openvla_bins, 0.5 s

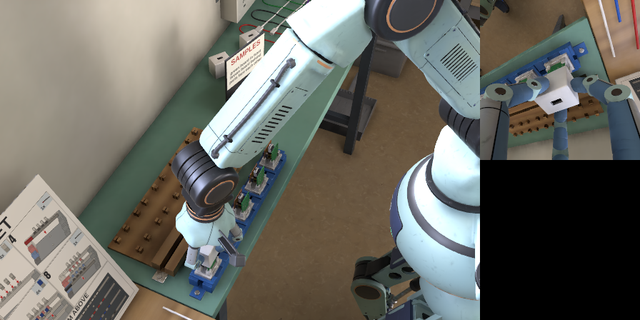R -60 153 1083, -4 53 84, -99 6 -9, 33, tips 0 -24 146, 19 12 146, -23 14 146. Base. Camera 1031, 0 -65 -76

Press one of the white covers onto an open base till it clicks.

128 134 135 128 128 128 32 128 128 128 128 128 128 128 128 128 128 128 128
